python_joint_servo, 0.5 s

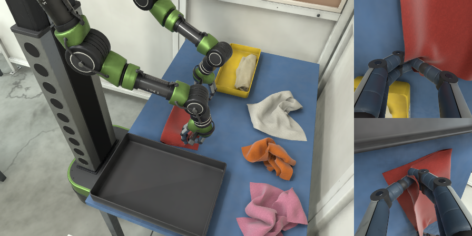R joints -12 13 59 -1 -56 -166, 482 -115 36, -41 6 -91, -91 0 41, 0, tips 0 -6 146, 12 0 146, -12 5 147. L joints -13 14 58 5 -103 10, 474 127 37, 15 0 -99, -99 5 -15, 0, tips 0 3 142, 12 -5 145, -12 -6 146. Torso joints 825. Base. Camera 678 -722 892, -24 61 -75, 93 37 0
right.servo_j([-0.213, 0.227, 1.031, -0.012, -0.972, -2.892])
right.gripper.move(0.000)
right.move_thumb(0.000, -0.006, 0.146)
right.move_index(0.012, 0.000, 0.146)
right.move_middle(-0.012, 0.005, 0.147)
left.servo_j([-0.226, 0.243, 1.008, 0.086, -1.793, 0.178])
left.gripper.move(0.000)
left.move_thumb(0.000, 0.003, 0.142)
left.move_index(0.012, -0.005, 0.145)
left.move_middle(-0.012, -0.006, 0.146)
torso.move(0.825)
base.move(0.000, 0.000, 0.000)

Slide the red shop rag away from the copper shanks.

right.servo_j([-0.210, 0.258, 0.968, -0.008, -0.922, -2.895])
right.move_thumb(0.000, 0.018, 0.132)
right.move_index(0.012, -0.017, 0.137)
right.move_middle(-0.012, -0.015, 0.138)
left.servo_j([-0.227, 0.240, 0.985, 0.086, -1.768, 0.177])
left.move_thumb(0.000, -0.009, 0.135)
left.move_index(0.012, 0.007, 0.139)
left.move_middle(-0.012, 0.008, 0.138)
